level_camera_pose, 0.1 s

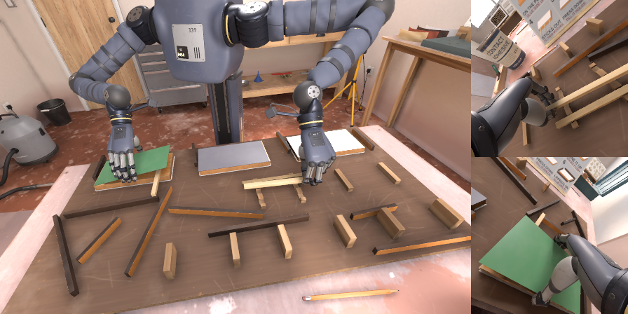R -350 441 528, 0 100 0, 14 0 -99, 96, tips 15 -20 118, 21 114 119, 4 114 120, -12 113 118, -28 107 100. L 171 431 426, 0 100 0, -14 0 99, 7, tips 15 -35 124, 25 -56 126, 6 -58 125, -10 -43 56, -22 -42 51. Base. Camera 482, -4 63 78, 100 6 0
R412610382500600500514500401096t500500500i500500500m500500500r500500500l500500500 L543608357500600500486500599007t500500500i500500500m500500500r500500500l500500500 B500500500

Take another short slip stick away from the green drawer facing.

Rt499502500i500498501l500501500 L543608357500600500486500599000t504482493i497511495m500508496l500500501
